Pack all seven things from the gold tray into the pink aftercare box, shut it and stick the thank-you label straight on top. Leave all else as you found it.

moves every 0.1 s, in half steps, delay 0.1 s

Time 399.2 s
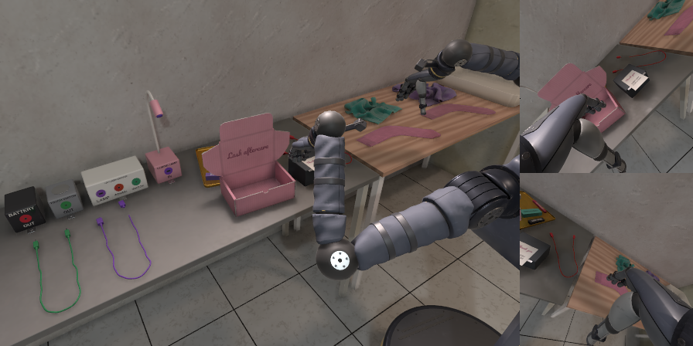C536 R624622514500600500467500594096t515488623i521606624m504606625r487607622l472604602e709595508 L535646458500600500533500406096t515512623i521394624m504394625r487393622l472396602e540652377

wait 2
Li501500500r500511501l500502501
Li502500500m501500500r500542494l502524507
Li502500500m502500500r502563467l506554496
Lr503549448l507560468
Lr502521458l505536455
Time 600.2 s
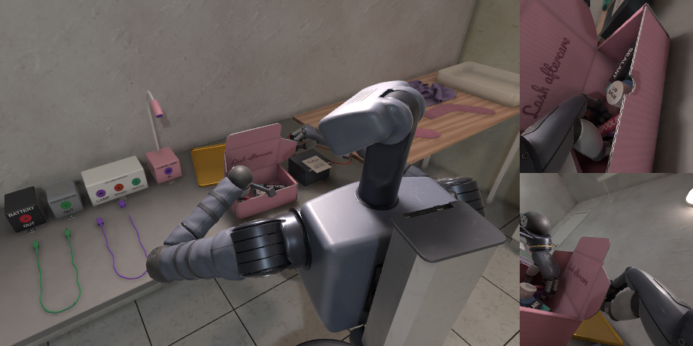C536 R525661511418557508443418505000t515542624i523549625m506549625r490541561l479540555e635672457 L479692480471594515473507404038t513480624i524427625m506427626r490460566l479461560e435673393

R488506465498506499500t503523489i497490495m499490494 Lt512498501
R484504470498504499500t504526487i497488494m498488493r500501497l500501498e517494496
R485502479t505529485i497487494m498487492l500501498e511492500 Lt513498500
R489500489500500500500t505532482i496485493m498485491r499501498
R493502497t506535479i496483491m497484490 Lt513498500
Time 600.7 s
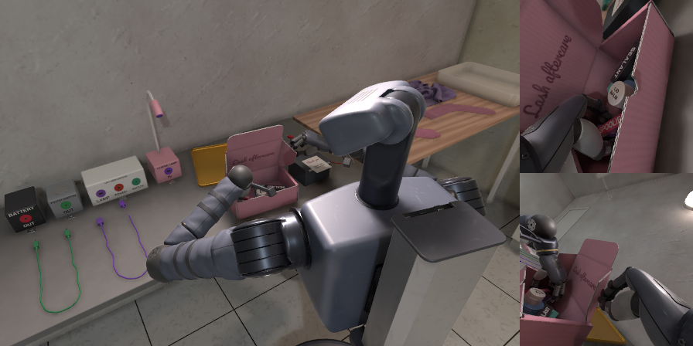C536 R524661504419557511443418508000t515543623i522549625m507548624r490542557l478542552e639671455 L479692480470594515473507404038t514480624i524427625m506427626r490460566l479461560e435673393

hold
Rt505531482i496484492m498486491r500501498l500501499
Rt503522488i497489495m498490494l500501498
R493502502t502514493i499493497m498495497r500501498 L498528499
R490502498498502499500t500506496i500497498m497499499r500501498l500501498 Lt513497500
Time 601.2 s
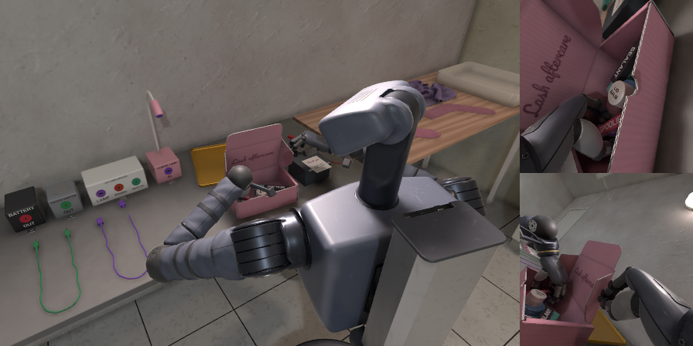C536 R523661503419557512443418508000t516544623i523549625m508547624r490544555l478543550e639671455 L479692480470594515473507404038t514480624i524427625m506427626r490460566l479461560e435673393

R483500489498504499500t499498499i501502500m497503501
R477500482500506500500i501502501r500499501l501499502 Lt514498500
R469500481500508500500r500499504l501498504 Lt514498501
R460498487500508500500i501502501r500498505l501498504
R457498494500506500500l501498503
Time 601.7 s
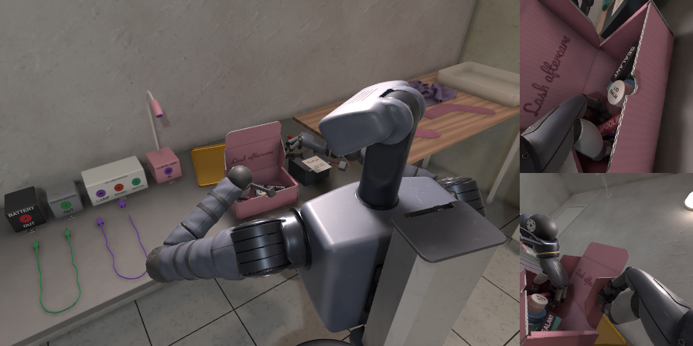C536 R518660499420557516444418511000t514541622i524548625m504550625r490543557l478542552e640667458 L479692480470594516473507404037t514479624i524427625m506427626r490460566l479461560e435673393

R460498499500506500500r500499502l501499502
R466500504m501501501
R476500506498504499500t501515494i497493497m500494497r500500501l500500501 Lt514499500
R489502502t503528486i495486493m499488492
R503502493501502498500t504530483i495485492m499486491r500501498l500501498
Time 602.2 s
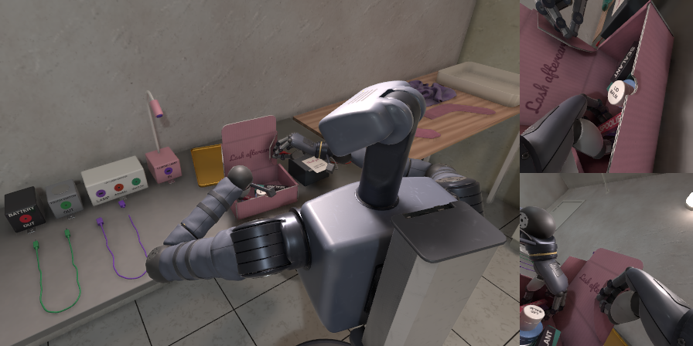C536 R511659498420557519445418514000t515544621i525549625m505548624r490542560l478540554e638658464 L479692480470594516473507404037t515479625i524427625m506427626r490460566l479461560e435673393

R519504479501502498500t502520490i495491496m499491495
R534504468500504500500t500511494i497495498m496496498r500501497e546436498
R537504465t500503498i501496499m497500500r500501498l500501498e545454490
R527504474498502499500t499494501i501501501m498504502r499501498e531468491 Lt514499499
R516504487 Lt514500499
